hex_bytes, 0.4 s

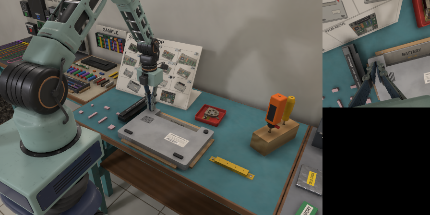R -55 653 973, 1 100 1, 81 0 -59, 6. Base. Camera 709, -1 56 83, 100 2 0

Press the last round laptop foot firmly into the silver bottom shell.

8017FF747800800800F0F800800800
